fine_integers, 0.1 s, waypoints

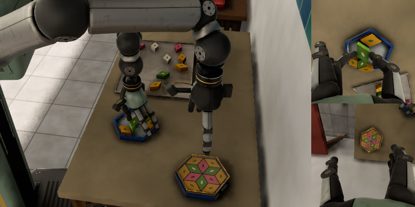R 630 -342 1092, 0 0 -100, 0 100 0, 126, tips 0 -75 145, 23 74 147, 0 74 147, -23 74 147. L 442 -73 865, 1 -1 -100, -75 66 -2, 27, tips 0 23 145, 23 -92 138, 0 -22 147, -23 -84 142. Base. Camera 489 -1002 1741, 2 76 -65, 100 -3 0
63007,-34162,109155,-8,-31396,-4,12610,0,-7532,14508,2303,7364,14674,0,7364,14674,-2303,7364,14673,44239,-7270,86469,-12926,28604,-246,2734,0,2304,14504,2303,-9162,13825,0,-2200,14656,-2303,-8438,14227,0,0,0

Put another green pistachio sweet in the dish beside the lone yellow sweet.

63011,-34184,109147,-9,-31407,12,12610,0,-7528,14510,2303,7360,14675,0,7360,14675,-2303,7360,14675,44371,-7263,85789,-12926,28605,-240,1327,0,1673,14310,2303,-9163,13846,0,-1212,14368,-2303,-8430,14234,-67,-23,1
